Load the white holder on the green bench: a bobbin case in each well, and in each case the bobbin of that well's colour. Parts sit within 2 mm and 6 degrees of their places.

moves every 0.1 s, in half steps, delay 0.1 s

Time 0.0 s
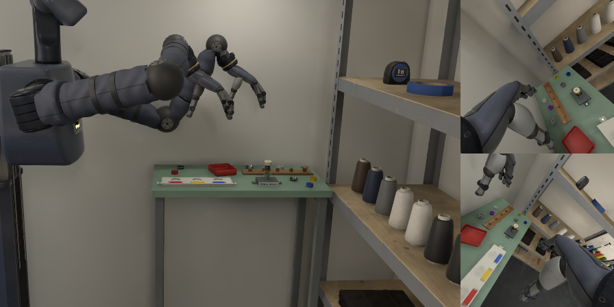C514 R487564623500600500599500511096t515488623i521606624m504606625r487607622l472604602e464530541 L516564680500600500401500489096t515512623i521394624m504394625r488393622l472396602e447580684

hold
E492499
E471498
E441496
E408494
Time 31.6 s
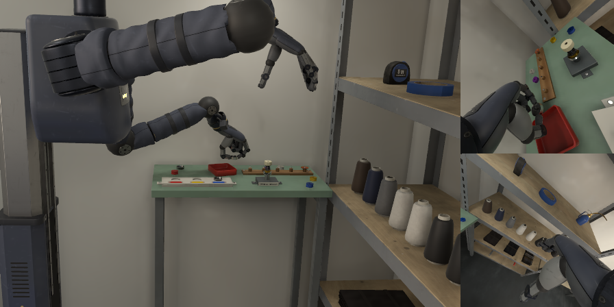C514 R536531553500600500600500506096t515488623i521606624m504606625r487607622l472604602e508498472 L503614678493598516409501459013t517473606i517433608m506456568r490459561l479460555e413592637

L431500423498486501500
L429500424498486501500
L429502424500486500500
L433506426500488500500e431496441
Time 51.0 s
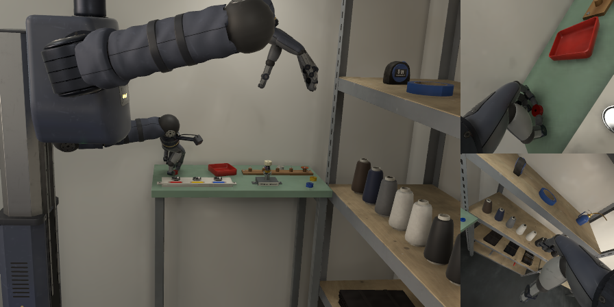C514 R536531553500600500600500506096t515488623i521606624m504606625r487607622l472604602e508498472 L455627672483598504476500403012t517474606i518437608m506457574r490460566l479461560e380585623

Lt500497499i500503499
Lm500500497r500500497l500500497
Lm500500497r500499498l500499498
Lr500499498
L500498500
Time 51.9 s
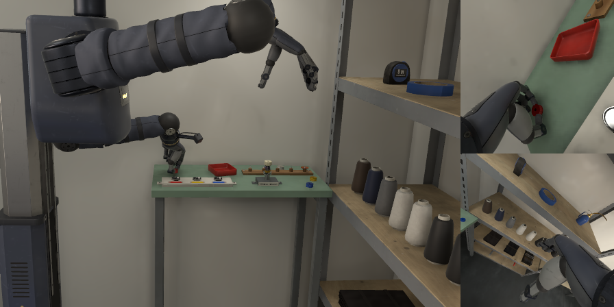C514 R536531554500600500600500506096t515488623i521606624m504606625r487607622l472604602e508498472 L455622672483598504476500403010t517472606i518437608m506457569r490459561l478460555e380585625

L504448459
L510458436
L518476423
L526494420e529522485
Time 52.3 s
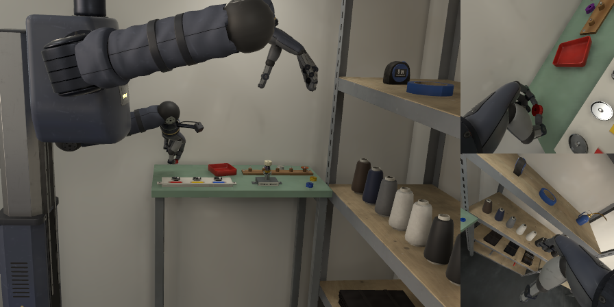C514 R536531554500600500600500506096t515488623i521606624m504606625r487607622l472604602e508498472 L457613662483598505476501403010t517472606i518437608m506457569r490459561l478460555e382587623

L521508429e520518483
L507514444e506510479
L494516463
L489514478
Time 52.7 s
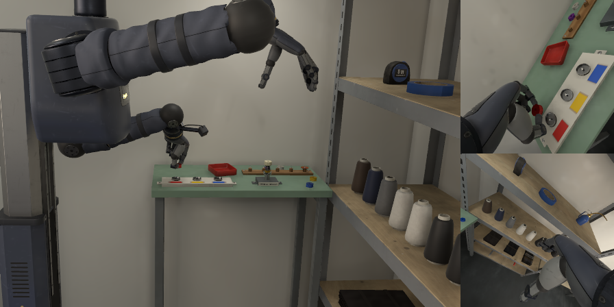C514 R536531554500600500600500506096t515488623i521606624m504606625r487607622l472604602e508498472 L460615648483598505476501403010t517472606i518437608m506457569r490459561l478460555e384589619

L491508489
hold
hold
hold
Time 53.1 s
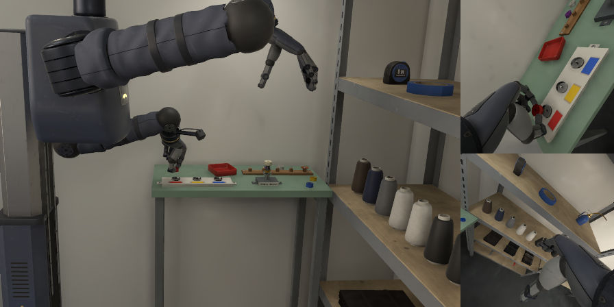C514 R536531553500600500600500506096t515488623i521606624m504606625r487607622l472604602e508498472 L459616646483598505476500403010t517472606i518437608m506457569r490459561l478460555e382589618

L503512503
L504524502
L503526500
L501520502
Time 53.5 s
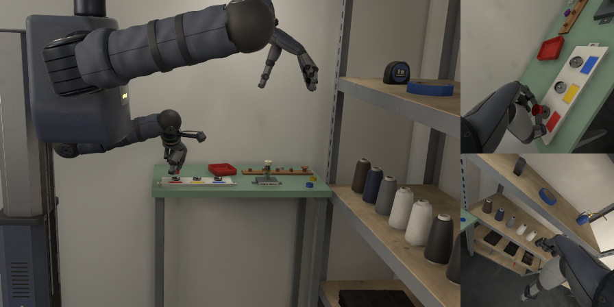C514 R536531553500600500600500506096t515488623i521606624m504606625r487607622l472604602e508498472 L459620646483598504476500403010t517472606i518437608m506457569r490459561l478460555e382589617

L500514500
L500510500
Lt500499500i500501500
Lt500501500i500499500
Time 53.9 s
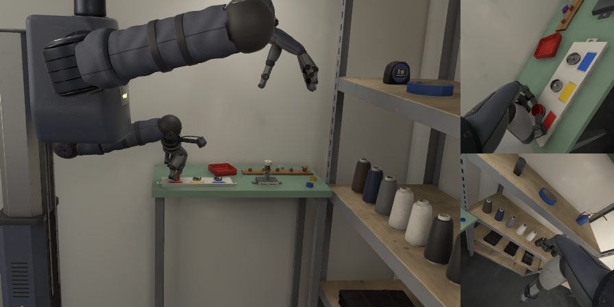C514 R536531553500600500600500506096t515488623i521606624m504606625r487607622l472604602e508498472 L460622646483598505476500403011t517472606i518437608m506457569r490459561l478460555e382589617

Lt500503500i500498500
Lt500504500i500497500
Lt499505500i499496500
Li499494499m500500503r500500502l500500502
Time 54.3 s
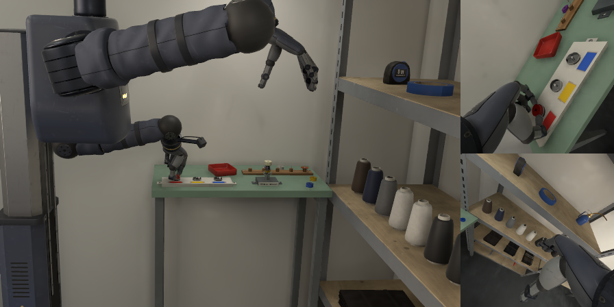C514 R536531554500600500600500506096t515488623i521606624m504606625r487607622l472604602e508498472 L460623646483598504476500403015t517475606i517434609m506457569r490459561l478460555e382589617

Lm500500504l500501503
Lm500500504r500500502l501501503
Lr500500502l501501502
Lm500500502r500500502
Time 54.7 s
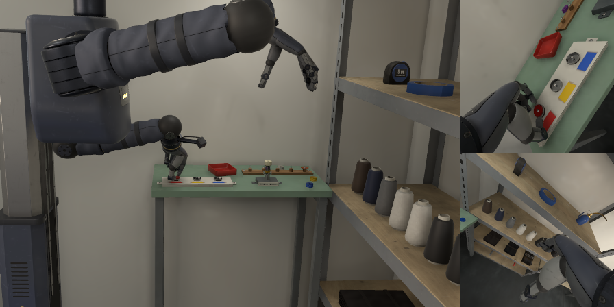C514 R536531553500600500600500506096t515488623i521606624m504606625r487607622l472604602e508498472 L459623646483598504476500403021t516478606i517428608m506457573r490459564l479461559e382589617

Lr500500502l500500501
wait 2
L504488502
L511476506
L527464516499504498500
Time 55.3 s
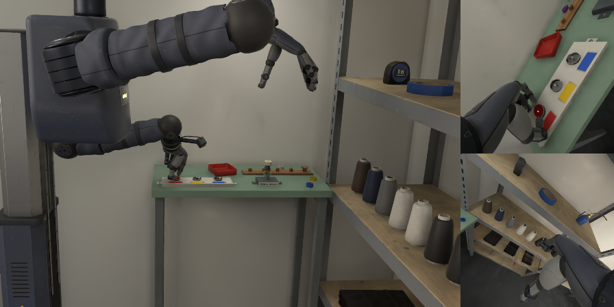C514 R536531553500600500600500506096t515488623i521606624m504606625r487607622l472604602e508498472 L460621647483598504476500403021t516478606i517428608m506457574r490459566l479461559e383589618

L544454523499506498500e554516541
L563446525499510498500e576518551
L579442519497514497500e594518551
L588450498497514497500
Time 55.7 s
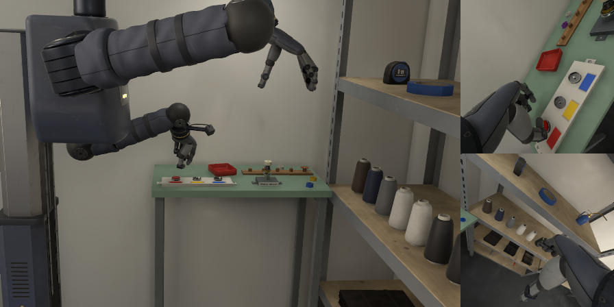C514 R536531554500600500600500506096t515488623i521606624m504606625r487607622l472604602e508498472 L471611651485599504471500404021t516478606i517428608m506457574r490459566l479461559e399593627

L592464478499514496500
L599480478499514496500
L605492486497514497500
L605500496497514497500e589498511
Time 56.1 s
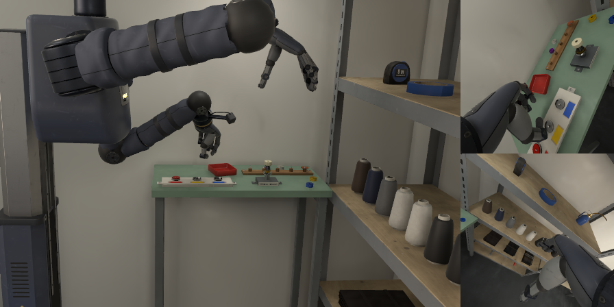C514 R536531553500600500600500506096t515488623i521606624m504606625r487607622l472604602e508498472 L492604648488599504461499408021t516478606i517428608m506457574r490459566l479461559e421596630

L606502504498516494500e580492510
L607500505498516494500e579490506
L607500505498514494500e579486503
L606500504498514494500
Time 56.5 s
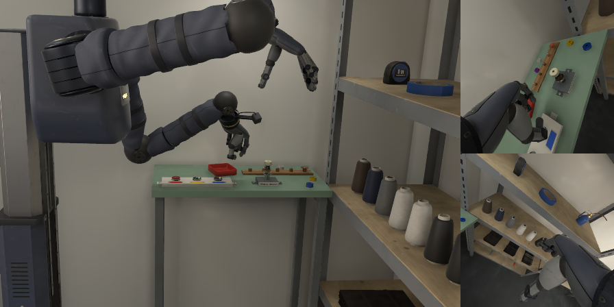C514 R536531554500600500600500506096t515488623i521606624m504606625r487607622l472604602e508498472 L516604649490599503451498413021t516478606i517428608m506457574r490459566l479461559e440594632

L606500504498516494500
L609500504498516494500
L607502505498514494500
L606502504498514494500
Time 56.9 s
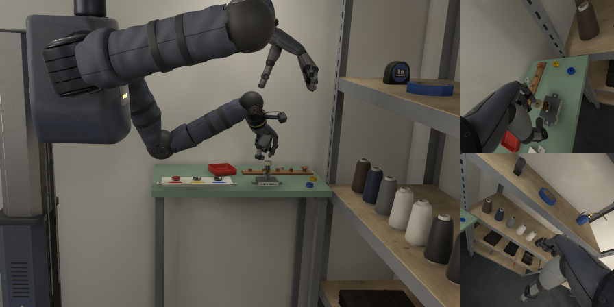C514 R536531554500600500600500506096t515488623i521606624m504606625r487607622l472604602e508498472 L542604650494600502440498420021t516478606i517428608m506457574r490459566l479461559e456588631

L606506504498514494500
L605518502498514494500
L598532503498514494500
L574546503498516494500
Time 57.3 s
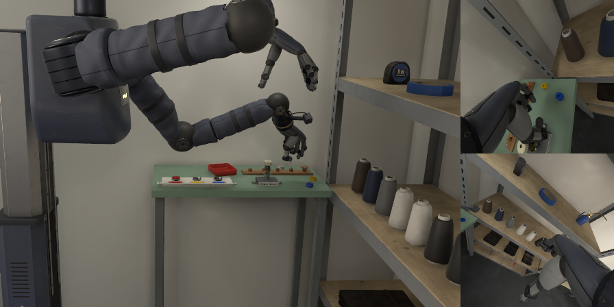C514 R536531553500600500600500506096t515488623i521606624m504606625r487607622l472604602e508498472 L562606650496600501433498426021t516478606i517428608m506457574r490459566l479461559e471580628

L547554502498514494500
L521550500499512496500
L507536499499510496500
L500522500
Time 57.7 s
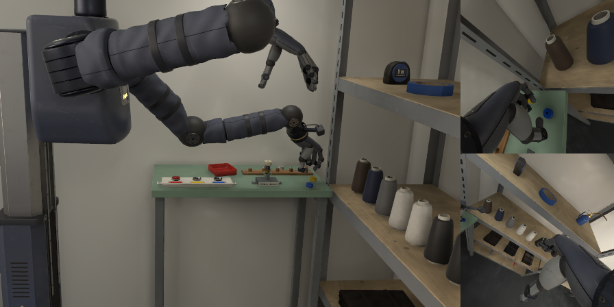C514 R536531554500600500600500506096t515488623i521606624m504606625r487607622l472604602e508498472 L571616651499600500426499433021t516478606i517428608m506457574r490459566l479461559e473579628

hold
hold
hold
L499518498
